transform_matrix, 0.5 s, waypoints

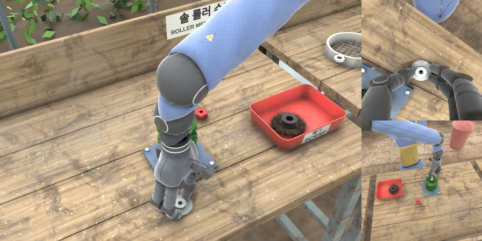R 655 10 24, 1 0 -100, -21 98 0, 31, tips 0 -27 177, 15 27 178, -15 26 179. Base. Camera 245 347 746, 56 -49 -67, -68 -73 -4
matrix: -0.978 -0.207 0.007 0.655 -0.207 0.978 0.001 0.010 -0.007 -0.001 -1.000 0.024; gripper: 0.031; thumb: 0.000 -0.027 0.177; index: 0.015 0.027 0.178; middle: -0.015 0.026 0.179
base: 0.000 0.000 0.000

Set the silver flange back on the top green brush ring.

matrix: -0.978 -0.207 0.006 0.655 -0.207 0.978 -0.001 0.010 -0.006 -0.002 -1.000 0.042; gripper: 0.016; thumb: 0.000 -0.014 0.172; index: 0.015 0.015 0.175; middle: -0.015 0.015 0.174
